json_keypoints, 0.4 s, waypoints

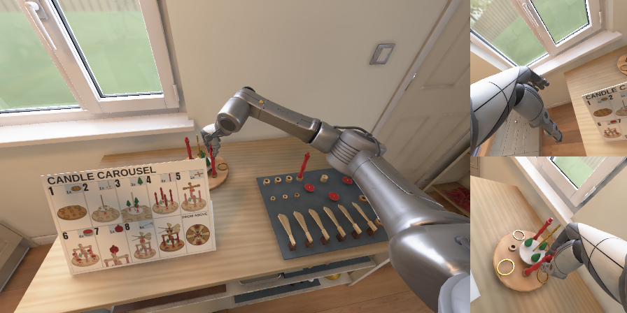R 688 -11 937, 4 1 -100, 86 50 4, 5, tips 16 36 134, 17 66 135, 7 48 68, -11 46 60. L 455 482 1227, 0 -1 -100, -97 -26 0, 104, tips 9 10 133, 25 -112 135, 6 -113 135, -11 -113 131. Base. Camera 138 -12 1389, 74 -12 -66, -16 -99 0
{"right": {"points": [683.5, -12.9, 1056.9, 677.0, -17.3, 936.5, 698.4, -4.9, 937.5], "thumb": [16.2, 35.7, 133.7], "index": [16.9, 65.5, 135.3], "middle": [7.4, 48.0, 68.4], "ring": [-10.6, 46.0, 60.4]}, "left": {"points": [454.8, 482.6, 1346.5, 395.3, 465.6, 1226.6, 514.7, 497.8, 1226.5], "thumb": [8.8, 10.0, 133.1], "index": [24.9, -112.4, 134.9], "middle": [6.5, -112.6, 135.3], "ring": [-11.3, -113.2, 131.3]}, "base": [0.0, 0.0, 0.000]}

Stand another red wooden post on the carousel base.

{"right": {"points": [683.5, -12.8, 1057.0, 675.9, -17.9, 936.6, 699.4, -4.2, 937.6], "thumb": [16.2, 34.8, 133.7], "index": [16.9, 66.8, 135.4], "middle": [7.4, 47.9, 68.3], "ring": [-10.6, 45.3, 60.8]}, "left": {"points": [455.1, 482.4, 1346.5, 395.3, 466.3, 1226.5, 515.0, 497.4, 1226.4]}, "base": [0.2, 0.7, 0.000]}
